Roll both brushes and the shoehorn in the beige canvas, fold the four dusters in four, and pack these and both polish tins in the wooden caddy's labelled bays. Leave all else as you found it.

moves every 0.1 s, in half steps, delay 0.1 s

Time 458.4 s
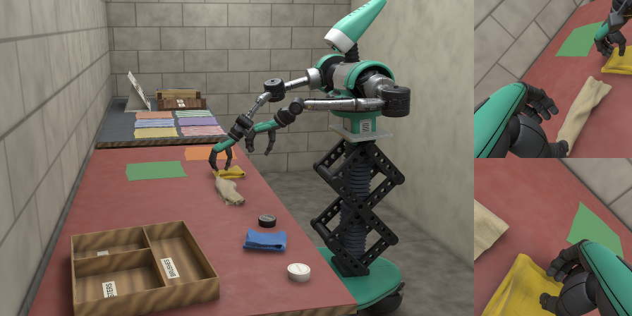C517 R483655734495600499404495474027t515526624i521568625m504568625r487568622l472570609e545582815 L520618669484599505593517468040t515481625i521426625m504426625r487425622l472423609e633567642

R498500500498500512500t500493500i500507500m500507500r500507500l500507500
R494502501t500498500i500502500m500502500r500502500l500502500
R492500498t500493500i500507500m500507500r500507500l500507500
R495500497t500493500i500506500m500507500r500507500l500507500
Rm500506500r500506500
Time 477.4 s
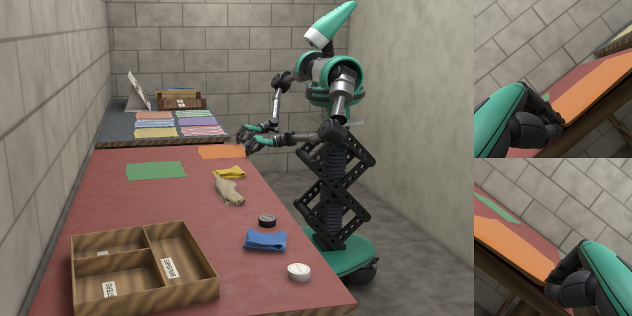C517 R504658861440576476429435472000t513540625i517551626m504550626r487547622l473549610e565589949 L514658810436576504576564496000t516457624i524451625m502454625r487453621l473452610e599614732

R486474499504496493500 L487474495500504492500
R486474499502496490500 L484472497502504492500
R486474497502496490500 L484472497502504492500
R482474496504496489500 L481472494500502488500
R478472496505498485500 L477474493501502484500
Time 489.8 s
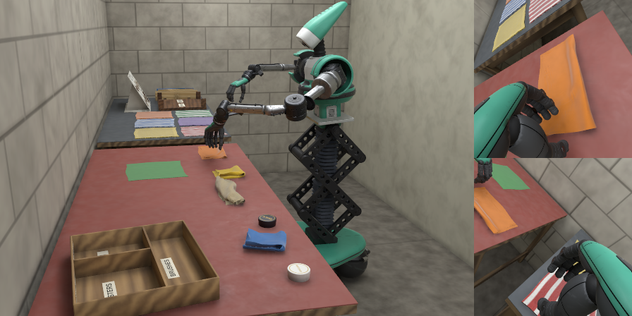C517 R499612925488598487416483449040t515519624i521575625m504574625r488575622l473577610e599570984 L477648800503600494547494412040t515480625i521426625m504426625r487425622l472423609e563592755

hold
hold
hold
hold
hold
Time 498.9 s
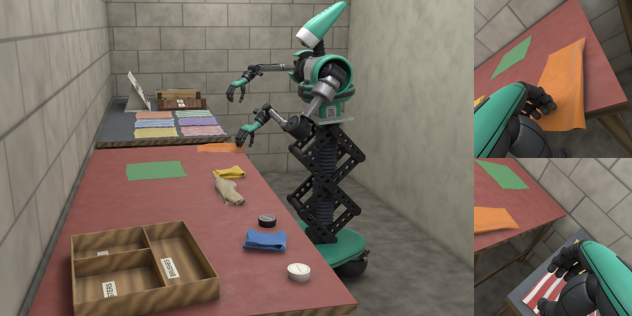C517 R499613926488598487416482449040t515519624i521575625m504574625r488575622l473577610e599570984 L510659851479598496588520543059t515490625i521416625m504416625r487417622l472414610e572622782

L501508494493518523500
L502508492491518523500
L502508492491518523500
L502508492494516521500
L502510492494516521500
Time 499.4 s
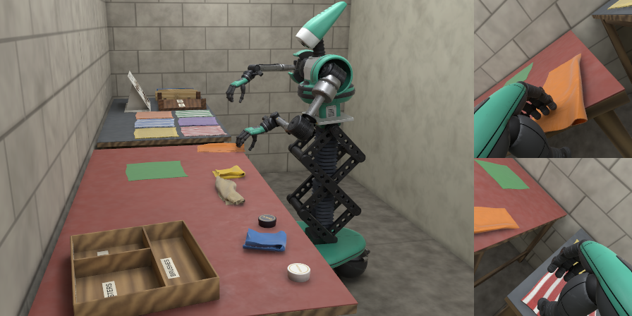C517 R499613926488598487416482449040t515519624i521575625m504574625r488575622l473577610e599570984 L510661850458591494587542526059t515490625i521416625m504417625r487417622l472414610e574620775

L499510494492516521500
L497508493492516521500
L497506493494516519500
L497506493494514517500e499488484
L497506493495512515500
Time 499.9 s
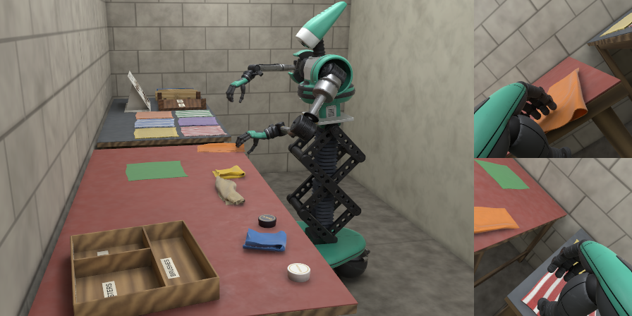C517 R499613926488598487416482449040t515519624i521575625m504574625r488575622l473577610e599570984 L509663848441581496580559510059t515490625i521416625m504417625r487417622l472414610e575618770

L497504493495510513500
L497504495496508511500
L491502496
L486502497500502502500
L484500499
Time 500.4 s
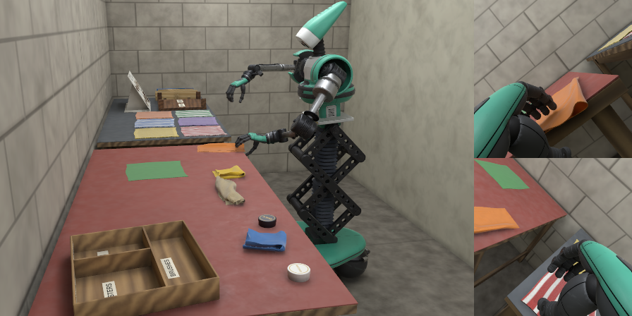C517 R499613926488598487416482449040t515519624i521575625m504574625r488575622l473577610e599570984 L507664847433574498574567502059t515490625i521416625m504417625r487417622l472414610e575617768

L482500500
L484498501
L488496500t500498500i500503500m500503500r500502500l500501500
L494496499t500496500i500502500m500501500l500502500
L498496500t500489499i500505500m500503500r500504500l500504500
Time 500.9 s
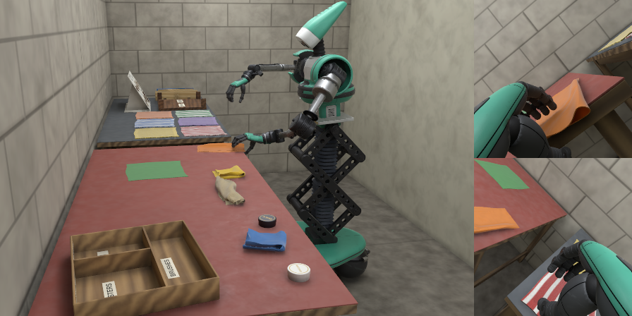C517 R499613926488598487416482449040t515519624i521575625m504574625r488575622l473577610e599570984 L503664847433574498574567502056t515489625i521418625m504418625r487417622l472415610e574616769

L502496500t500497500m500503500
L504496501t500495500i500504500r500506500l500506500
Lt500496500
L504498499t500493499i500505499m500504499r500505500l500504500
L504496499r500505500l500504500
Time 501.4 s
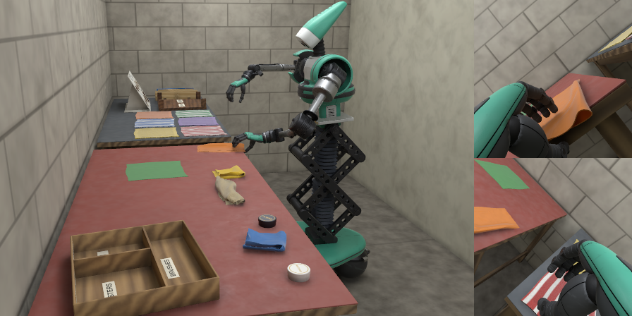C517 R499613926488598487416482449040t515519624i521575625m504574625r488575622l473577610e599570984 L503663847433574498574567502045t515482624i521423625m504421625r487424622l472422610e574616768

L504496501t500495499i500504500m500504500l500504500
L504496501t500496499i500503500m500503500r500504500l500504500
L506496501t500496500m500503500l500503500
L506496499t500496500i500503500m500503500r500502500l500503500
Lt500495500i500503500m500503500r500502500
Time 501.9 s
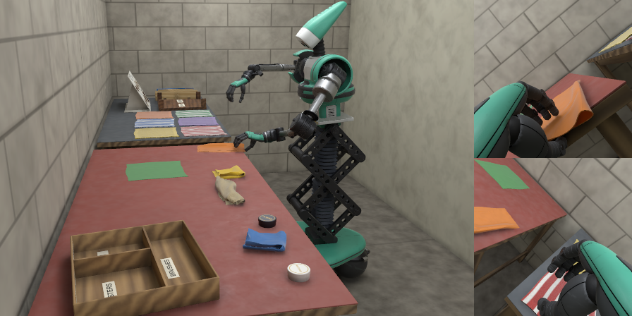C517 R499613926488598487416482449040t515519624i521575625m504574625r488575622l473577610e599570984 L505662847433574498574567502032t515475623i521428625m504427625r487430622l472428610e575616768

L504498499t500494499i500504500m500503500r500503500l500503500e494496499
L504496501t500500501m500503501r500505500l500504500
L504496501t500500501i500503500m500504500l500504500
L504496499t500500501i500503500m500504500r500505500l500505500
L504496499t500497501i500503501m500505500
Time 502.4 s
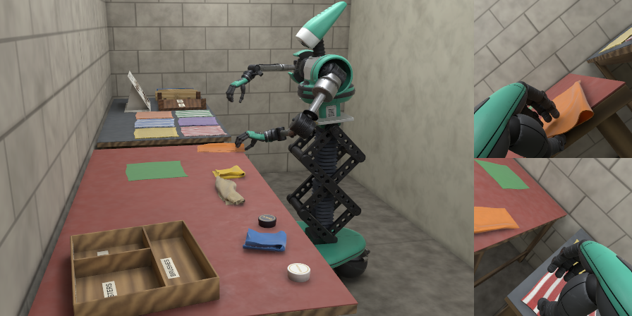C517 R499613926488598487416482449040t515519624i521575625m504574625r488575622l473577610e599570984 L506661847433574498574567502024t515472624i521433625m504432625r487435622l472433610e574616767

L504496501t500497500i500503500m500504500r500505500l501505500
L504498501t500496500i500504500m500505500
L504498501t500495500i500505500m500505500r500505500l500505500
L504496501m500505500
L504496501t499496500i500505500m500505500
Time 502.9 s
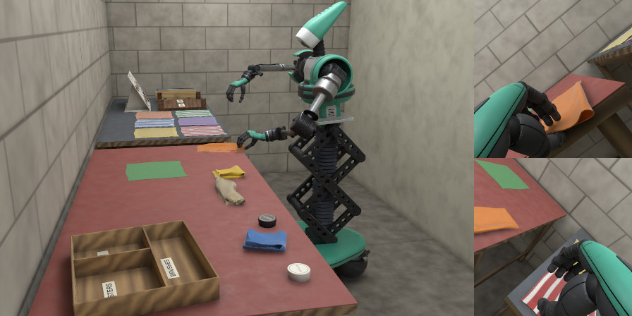C517 R499613926488598487416482449040t515519624i521575625m504574625r488575622l473577610e599570984 L507660847433574498574567502012t516466625i521439625m504439625r487442622l472440610e574616767

Lt500497499i500502500m500501500r500503500l500503499
L502500500t501489496i500506498m500502499r500503500l500503500
Lt500496500i500504500m500504500
Li500504500r500506500l500505500
Li500504500m500504500l501506500
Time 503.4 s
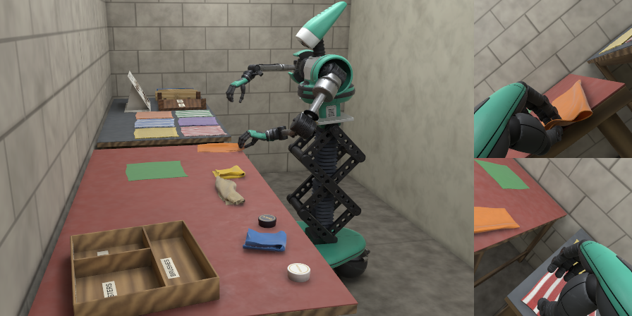C517 R499613926488598487416482449040t515519624i521575625m504574625r488575622l473577610e599570984 L507660847433574498574567502001t516460624i521444625m504444625r487446622l472444610e575616767

Lt500496500i500506500m500505500r500506500l501506500
Lt500494500m500505500
Lt500493499i500507498m500506499
Lt500493498m500503499
Lt501482494i499511496m500506497
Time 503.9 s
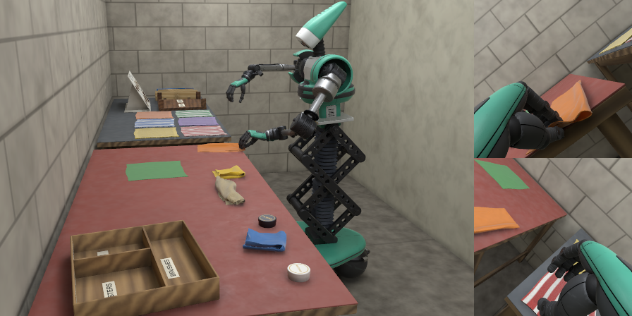C517 R499613926488598487416482449040t515519624i521575625m504574625r488575622l473577610e599570984 L507660847433574498574567502000t515462626i522448626m504448627r487453622l473451610e575616767

Lt502472489i498515494m500508496
Lt503468486i498517493m501509495
Lt503468486
hold
hold
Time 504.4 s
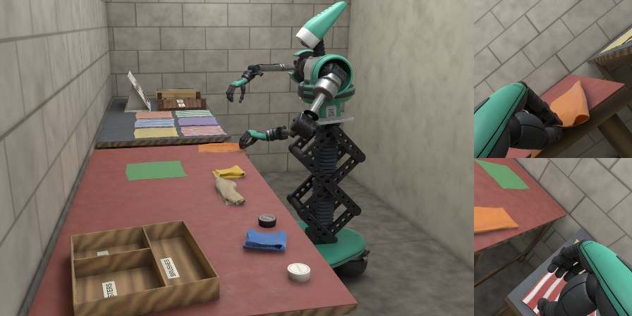C517 R499613926488598487416482449040t515519624i521575625m504574625r488575622l473577610e599570984 L507660847433574498574567502000t512461626i518448626m505449626r487453622l473451610e575616767

hold
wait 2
L498496498500500498500
L496492499
L492484498501498496500
L490476500501498494500
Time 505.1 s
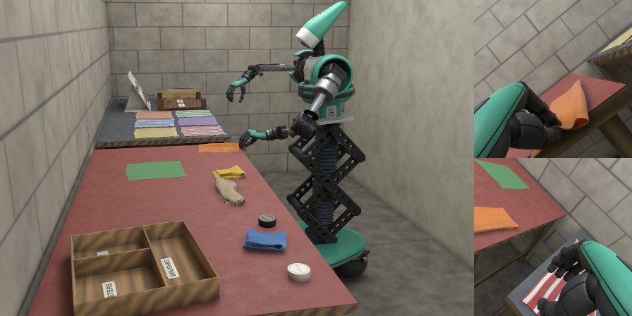C517 R499613926488598487416482449040t515519624i521575625m504574625r488575622l473577610e599570984 L507659847434575498575566502000t512461626i518448626m505449626r487453622l473451610e574615767

L488472500500500492500
L486470499500500492500
L486470499500498490500
L484472499500498490500
L480472498500498488500e482482496
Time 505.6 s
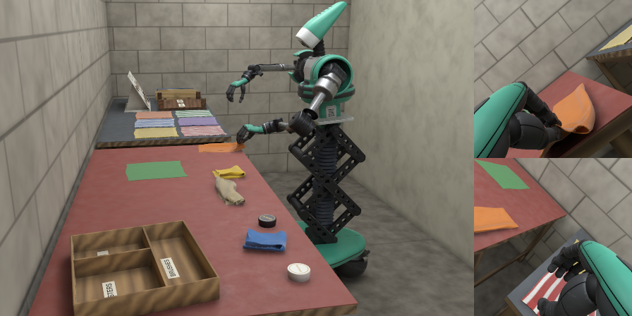C517 R499613926488598487416482449040t515519624i521575625m504574625r488575622l473577610e599570984 L503652847441580498580559503000t512461626i518449626m505449626r487453622l473451610e572612765

L476472497501500486500e478478496
L470472498501500484500
L466472497502500482500
L466472497502500480500
L466476497502500480500
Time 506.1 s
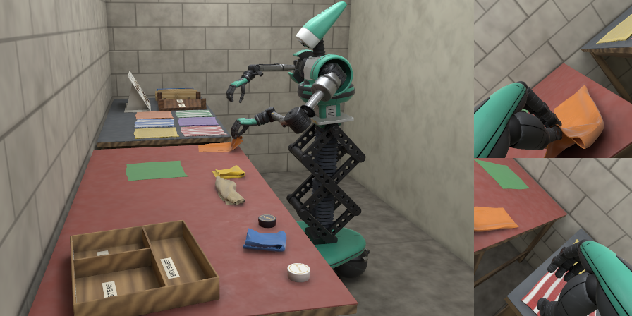C517 R499613926488598487416482449040t515519624i521575625m504574625r488575622l473577610e599570984 L496645846453588498588547504000t512462626i518449626m505449626r487453622l473451610e566607765

L464482499500500480500
L464484499500500478500
L464486497502500478500
L464486497502500478500e473476511
L464490497500500478500
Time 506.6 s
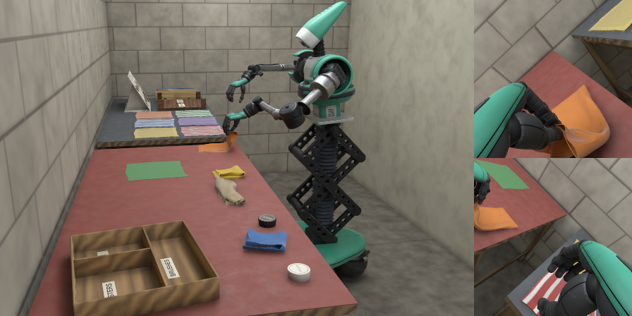C517 R499613926488598487416482449040t515519624i521575625m504574625r488575622l473577610e599570984 L487641846473596499596527504000t512462626i518449626m505449626r487453622l473451610e560602768

L464494497500500478500
L466500497502500478500
L466508497502500478500
L466516497500500478500
L466520497500500480500
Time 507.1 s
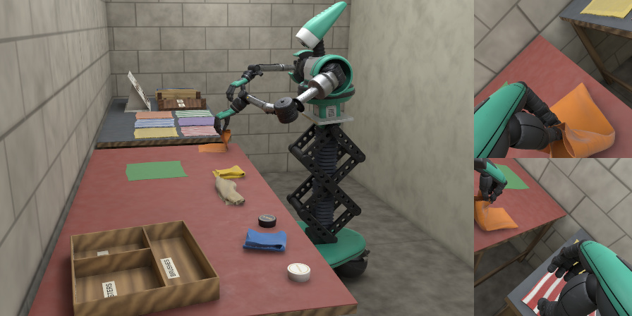C517 R499613926488598487416482449040t515519624i521575625m504574625r488575622l473577610e599570984 L478642845494600500600506504000t512462626i518449625m505449626r487453622l473451610e553598775

L466522497502500480500
L468524498502500482500
L470520498501500484500
L474518497500498488500
L476518497500500490500
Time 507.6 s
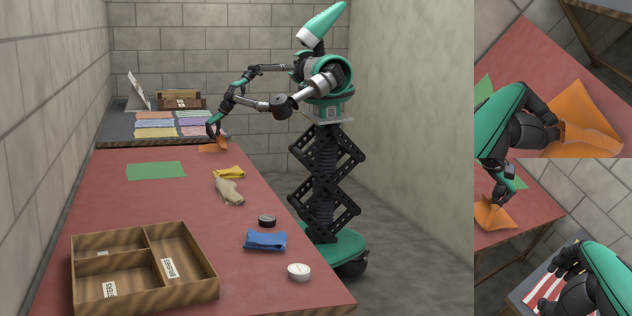C517 R499613926488598487416482449040t515519624i521575625m504574625r488575622l473577610e599570984 L470647844512599501599488504000t512462626i518450625m505449626r487453622l473451610e549596784

L476518497500500490500
L476516499500500490500
L476514499500500490500
L478512498502500492500
L482512498502500492500
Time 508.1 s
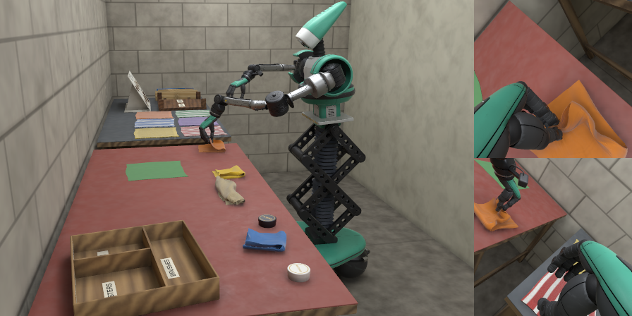C517 R499613926488598487416483449040t515519624i521575625m504574625r488575622l473577610e599570984 L464652844522597501597478504000t512462626i518450625m505449626r487453622l473451610e546593794

L482510498500500492500e488478540
L482508500500500492500e487472542
L480508500500500492500e490472551
L480508498499500494500e492474560
L482504498501500494500
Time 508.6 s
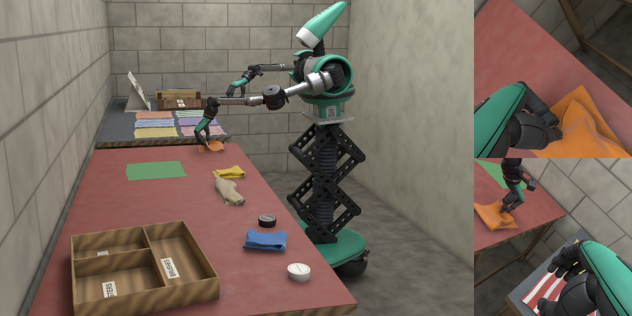C517 R499613926488598487416483449040t515519624i521575625m504574625r488575622l473577610e599570984 L459655844530595501595470504000t512462626i518450625m505449626r487453622l473451610e543587807

L490504498501500496500
L498504500
L500502498498498500500
L500500498
L500500498500500500500
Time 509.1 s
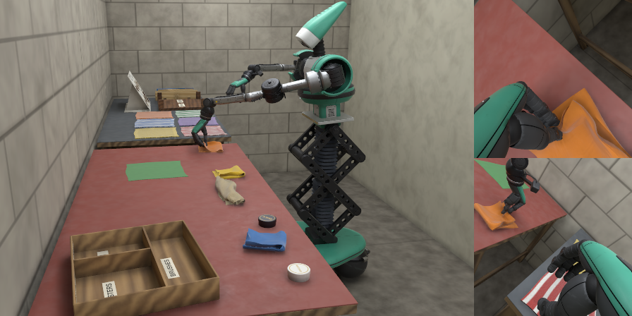C517 R499613926488598487416483449040t515519624i521575625m504574625r488575622l473577610e599570984 L457656844533594501594467504000t512462626i518450625m505449626r487453622l473451610e543583817

hold
hold
hold
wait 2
L493496503499500506500
L497496505500500512500
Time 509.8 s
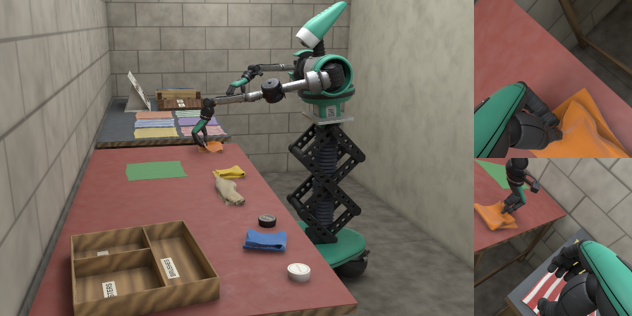C517 R499613926488598487416482449040t515519624i521575625m504574625r488575622l473577610e599570984 L457656844532595501594468504000t512462626i518450625m505449626r487453622l473451610e543583815

L503498505499500514500e499526422
L505502503499500514500
L503500505500500512500
L501500506502500513500i502516493
L499500504499500514500t505476491i502511496m499505497r500497500l499497500
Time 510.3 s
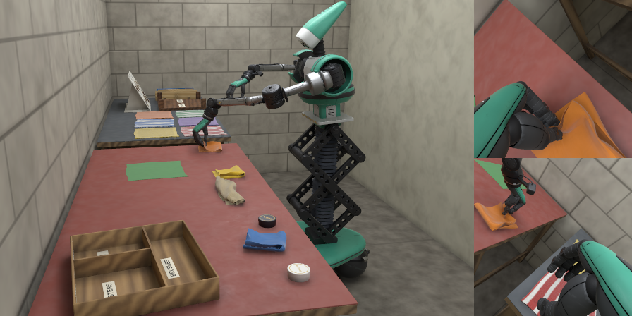C517 R499613926488598487416482449040t515519624i521575625m504574625r488575622l473577610e599570984 L457656845520598501598480504000t512462626i518450625m505449626r487453622l473451610e543589800

L498500500499500514500t504487495i502504498m499502498r500496500l499495500
L496498499499500514500t502501498i502493500m499493499r500489501l500491500e502500478
L496498499499500514500t503496499i502496501m500498500r500496500l500496500
L494498499499500514500t503502499i501492499m500493500r500493499l500494500
L496500501500500512500t502502500m500497501r500498499l500497500
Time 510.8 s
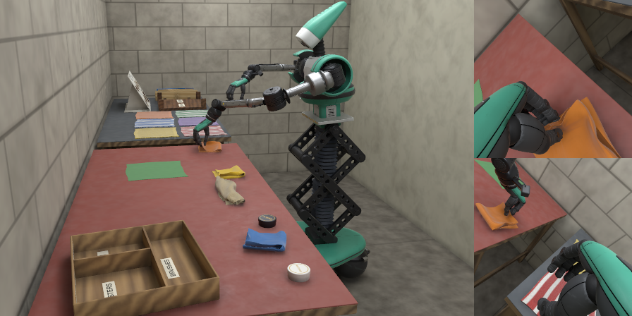C517 R499613926488598487416482449040t515519624i521575625m504574625r488575622l473577610e599570984 L455656845506600500600494504001t514461625i521445626m504445625r487445622l472444610e544590795

L496498499499500514500t501508499i500492499m500492500r500492500l500494500
L496498499499500514500t500503500i500498500m500498500r500498500l500497500
L496498499499500514500t499507500i500495500m500494499r500493500l500493500
L498498500500500512500t499504500i500498500m500497500r500497500l500495500
L496498501500500510500t500509500i500492500m500492500r500491500l501491500
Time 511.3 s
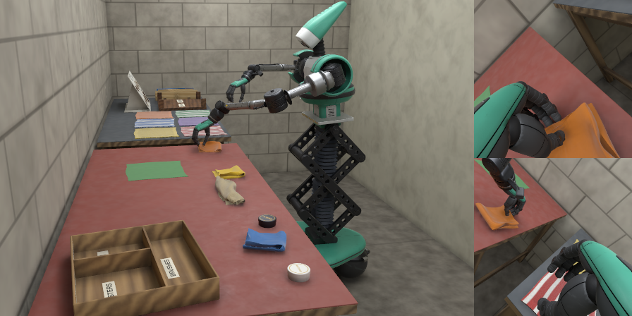C517 R499613926488598487416482449040t515519624i521575625m504574625r488575622l473577610e599570984 L454655845493600499600507504016t515468624i521438625m504438625r487437621l472436610e545591791

L494500501501500506500t500503500i500497500m500498500r500497500l500497500
L494500499t500507500i500493500m500493500r500493500l500494500
L494500499t500510500i500490500m500490500r500490500l500490500
hold
hold
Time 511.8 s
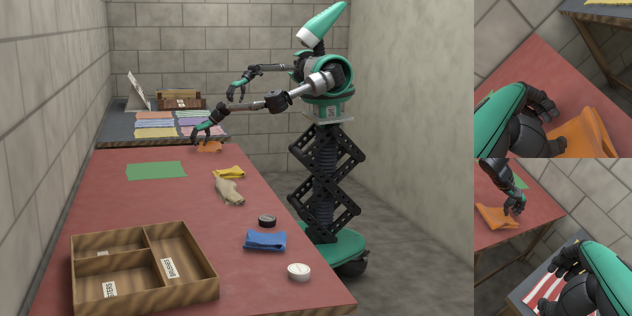C517 R499613926488598487416482449040t515519624i521575625m504574625r488575622l473577610e599570984 L452656845490599500599510504038t515479624i521427625m504427625r487426622l472424610e545592791

L500498500
hold
L500498500
R498500498 L500494498
R495502493 L500486498
R491504486 L501478494
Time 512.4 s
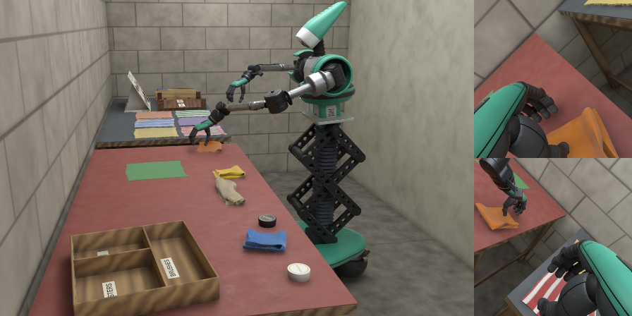C517 R499613925488598487416482449040t515519624i521575625m504574625r488575622l473577610e598570985 L452655845490599500599510504045t515483624i521423625m504423625r487422622l472421610e545591791

R486506481500502498500 L500472492
R479508475502502498500 L500468490
R475510470502502498500 L500466490t500497500i500502500m500502500r500503500l500501500
R472512466502502498500 L498468487t500496500m500501500l500503500e498482481
R467512461502502498500 L499474485t501488499i499506500m500503500e497482483
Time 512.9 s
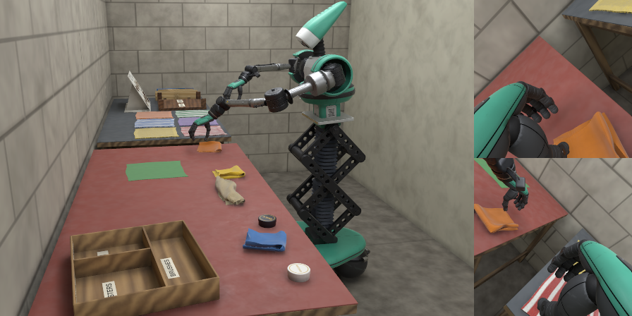C517 R493615919489599488415484450040t515519624i521575625m504574625r488575622l473577610e587567984 L452647843490599500599510504043t515482624i521424625m504424625r487424622l472421610e545588786

R464512456502502498500 L501480484500502498500t500498500i500501500m500501500
R461514453502504498500 L500486480501506496500t500502500
R459516449502504498500 L501488474499506496500
R457518448502504498500 L501488465499504496500
R454518446502504498500 L502488460501506496500
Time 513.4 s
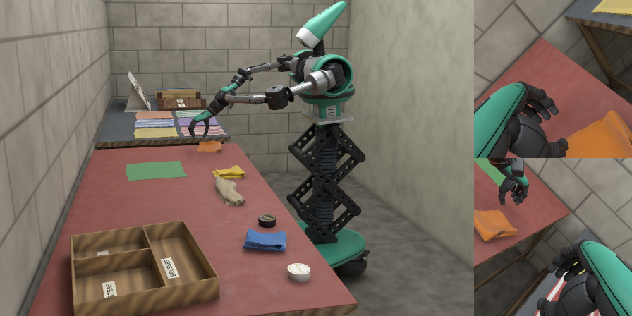C517 R483619907491599491413488452040t515519624i521575625m504574625r488575622l473577610e567563980 L452642837492600499600508501039t515480624i521426625m504426625r487425622l472423610e546585781

R454518444503502496500 L501488453501506496500
R453518441503502496500 L502488451499504496500
R451518441502504498500e426490450 L504488450499504496500
R452518443502504498500e430488445 L504490450501504496500
R452518443502504498500 L505490448501504496500
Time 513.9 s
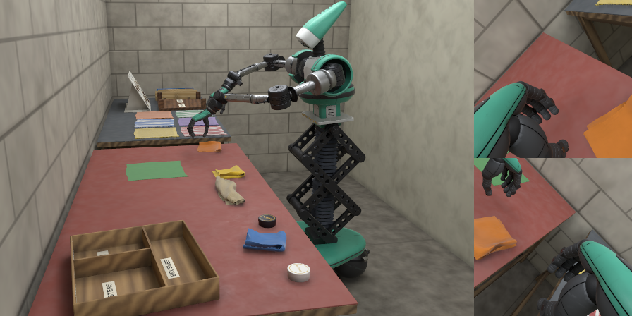C517 R469625891494600493411492454040t515519624i521575625m504574625r488575622l473577610e546560967 L453639824496600500600504496040t515480624i521426625m504426625r487425622l472423610e549584772

R452520443502504498500 L504492450500504498500
R452518443502504498500 L502492451500504498500
R454516446502504498500 L503494456499504496500e513488476
R457518448502504498500 L504494460e508488479
R459518451502504498500 L503494464500502498500
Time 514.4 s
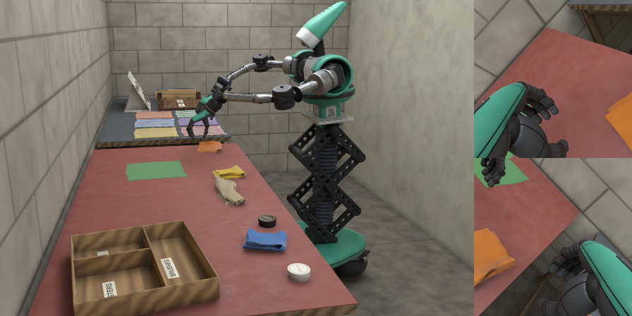C517 R456630876497600496410496457040t515519624i521575625m504574625r488575622l473577610e532562950 L453637811499600500600501493040t515480624i521426625m504426625r487425622l472423610e552582764

R461516453502502498500 L502496472
R464512456502502498500 L502496480
R468512459502502498500 L502498488
R470512465502502498500 L501498494
R473510470502502500500
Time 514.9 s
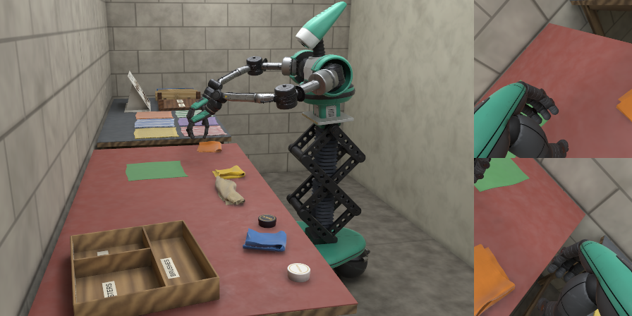C517 R446635864500600499409499459040t515519624i521575625m504574625r488575622l473577610e524565934 L454637805499600500600501492040t515480624i521426625m504426625r487425622l472423610e554582762

R479508475502502500500e490500459
R482506480
R487502485500502500500
R494504491
hold
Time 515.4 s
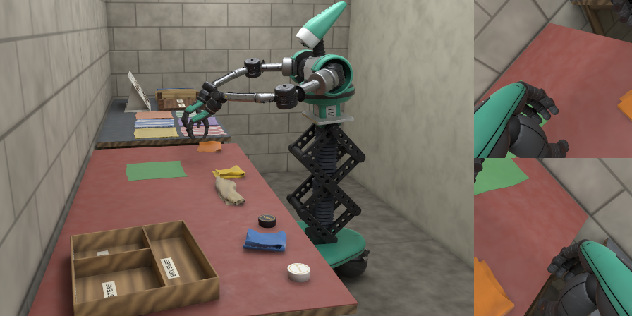C517 R441637858500600500408500460040t515519624i521575625m504574625r488575622l473577610e522566925 L454637805499600500600501492040t515480624i521426625m504426625r487425622l472423610e554581762

hold
hold
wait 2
R500498502
hold
hold
